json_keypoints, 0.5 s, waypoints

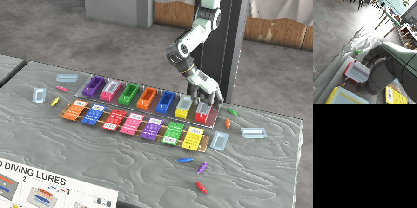R 445 96 50, 0 3 -100, -3 100 3, 60, tips 19 17 148, 31 95 150, 8 95 150, -13 49 79. Base. Camera 1788 377 1113, -74 -27 -62, -36 93 2
{"arm": {"points": [444.5, 92.2, 170.0, 446.1, 56.2, 48.8, 443.6, 135.7, 51.3], "thumb": [19.2, 16.7, 148.3], "index": [31.0, 95.3, 149.8], "middle": [8.1, 95.4, 149.6], "ring": [-13.0, 48.8, 79.1]}, "base": [0.0, 0.0, 0.000]}

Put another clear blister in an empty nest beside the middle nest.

{"arm": {"points": [460.9, 151.5, 197.8, 450.6, 116.6, 76.7, 473.7, 192.9, 79.0], "thumb": [18.9, 16.7, 148.4], "index": [31.0, 95.5, 149.8], "middle": [8.0, 95.8, 149.6]}}
